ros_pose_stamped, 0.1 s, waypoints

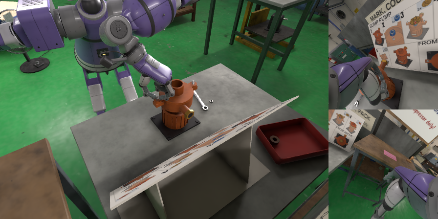R 419 -434 217, 0 0 -100, 100 0 0, 96, tips 15 -12 123, 21 106 124, 4 106 125, -13 107 122. L 534 105 141, 0 0 -100, -55 -84 0, 2, tips 18 -34 106, 18 -58 108, 7 -44 67, -10 -40 59. Base. Camera 959 -34 550, -66 24 -71, 36 93 -2
right_pose: {position: {x: 0.4193, y: -0.4337, z: 0.2171}, orientation: {x: 0.707, y: 0.707, z: 0.000, w: 0.000}}
right_gripper: {position: 0.0960}
right_thumb: {thumb_x: 0.0149, thumb_y: -0.0120, thumb_z: 0.1231}
right_index: {index_x: 0.0211, index_y: 0.1056, index_z: 0.1242}
right_middle: {middle_x: 0.0039, middle_y: 0.1063, middle_z: 0.1253}
right_ring: {ring_x: -0.0126, ring_y: 0.1067, ring_z: 0.1216}
left_pose: {position: {x: 0.5338, y: 0.1048, z: 0.1413}, orientation: {x: -0.959, y: 0.285, z: -0.001, w: 0.001}}
left_gripper: {position: 0.0017}
left_thumb: {thumb_x: 0.0185, thumb_y: -0.0340, thumb_z: 0.1059}
left_index: {index_x: 0.0183, index_y: -0.0577, index_z: 0.1081}
left_middle: {middle_x: 0.0065, middle_y: -0.0436, middle_z: 0.0669}
left_ring: {ring_x: -0.0099, ring_y: -0.0402, ring_z: 0.0594}
base: {forward: 0.0000, left: 0.0000, turn_left: 0.000}

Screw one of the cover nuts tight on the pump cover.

right_pose: {position: {x: 0.4195, y: -0.4338, z: 0.2169}, orientation: {x: 0.707, y: 0.707, z: 0.000, w: 0.000}}
left_pose: {position: {x: 0.5355, y: 0.1047, z: 0.1404}, orientation: {x: -0.847, y: 0.531, z: -0.001, w: 0.002}}
left_gripper: {position: 0.0000}
left_thumb: {thumb_x: 0.0188, thumb_y: -0.0469, thumb_z: 0.1000}
left_index: {index_x: 0.0214, index_y: -0.0437, index_z: 0.1000}
left_middle: {middle_x: 0.0065, middle_y: -0.0436, middle_z: 0.0639}
left_ring: {ring_x: -0.0099, ring_y: -0.0412, ring_z: 0.0575}
base: {forward: -0.0004, left: 0.0000, turn_left: 0.000}
